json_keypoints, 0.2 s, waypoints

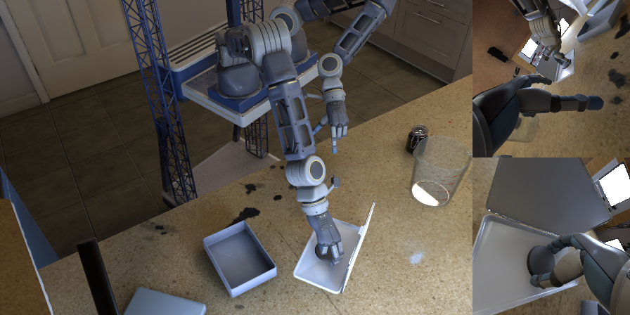R 785 -424 17, 0 0 -100, 92 -40 0, 58, tips 13 3 104, 20 73 105, 5 75 105, -8 34 53. L 618 -170 112, 19 -17 -97, -72 65 -26, 59, tips 67 8 88, 24 -93 101, 4 -34 54, -8 -32 49. Camera 1105 -976 909, -56 49 -67, 71 70 -8
{"right": {"points": [785.6, -424.1, 136.7, 749.3, -408.4, 16.9, 821.0, -439.6, 16.6], "thumb": [13.2, 3.1, 104.3], "index": [20.2, 73.4, 105.1], "middle": [5.3, 74.6, 104.7], "ring": [-8.2, 34.0, 53.4]}, "left": {"points": [595.4, -149.4, 227.6, 589.7, -144.8, 101.5, 646.5, -195.7, 121.8], "thumb": [67.2, 8.3, 88.1], "index": [24.1, -92.8, 101.3], "middle": [4.5, -33.7, 53.7], "ring": [-8.2, -31.6, 49.4]}}

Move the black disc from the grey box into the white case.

{"right": {"points": [785.7, -424.3, 136.7, 740.7, -404.9, 16.9, 829.6, -443.3, 16.4], "thumb": [13.1, -6.0, 104.4], "index": [20.2, 84.1, 105.2], "middle": [5.3, 84.1, 104.8], "ring": [-8.2, 34.0, 54.4]}, "left": {"points": [595.9, -148.8, 227.7, 590.1, -143.8, 101.6, 646.3, -195.4, 121.7], "thumb": [67.1, 7.4, 88.2], "index": [24.3, -92.5, 102.1], "middle": [4.4, -33.9, 54.3], "ring": [-8.1, -31.4, 50.3]}}
